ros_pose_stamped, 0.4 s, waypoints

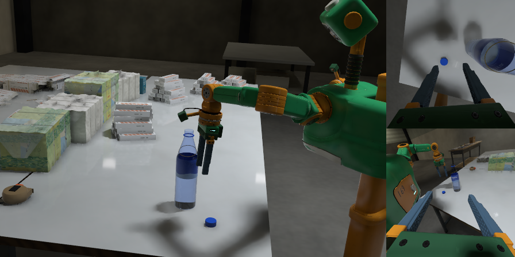R 270 -109 327, 8 97 -21, 95 -14 -28, 80. L 240 423 184, 3 8 -100, 92 -39 0, 54. Camera -647 1193 681, 74 -60 -31, -62 -78 6
right_pose: {position: {x: 0.2700, y: -0.1094, z: 0.3275}, orientation: {x: -0.645, y: -0.438, z: -0.394, w: 0.488}}
right_gripper: {position: 0.0800}
left_pose: {position: {x: 0.2404, y: 0.4233, z: 0.1837}, orientation: {x: -0.833, y: -0.551, z: -0.034, w: 0.024}}
left_gripper: {position: 0.0540}

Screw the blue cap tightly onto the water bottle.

right_pose: {position: {x: 0.2699, y: -0.1095, z: 0.3275}, orientation: {x: -0.644, y: -0.438, z: -0.395, w: 0.488}}
left_pose: {position: {x: 0.1968, y: 0.4035, z: 0.0458}, orientation: {x: -0.760, y: -0.649, z: 0.003, w: 0.000}}
